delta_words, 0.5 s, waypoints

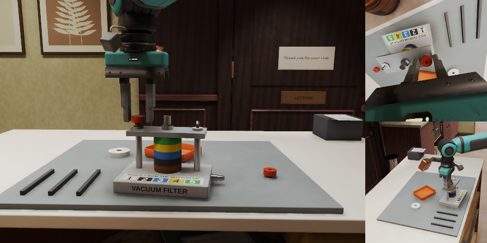R -85 87 571, 0 100 0, -99 0 14, 34. Base. Camera 231, 0 17 99, 100 0 0

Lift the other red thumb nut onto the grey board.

R left 1 cw 75 B501500500
